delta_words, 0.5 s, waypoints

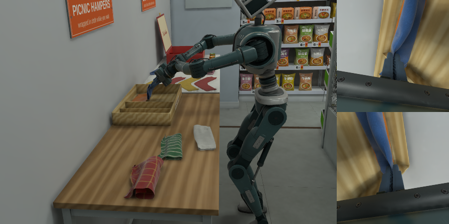R -108 583 2263, -79 61 10, -60 -79 9, 3. L -128 581 2109, -79 60 12, 60 80 -9, 3. Base. Camera 706, -1 34 94, 100 4 0

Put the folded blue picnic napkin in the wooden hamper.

R left 12 down 48 away 2 tipnear 1 tipright 6 close 3 L left 12 down 48 away 2 tipnear 1 tipright 6 close 3 B500500500
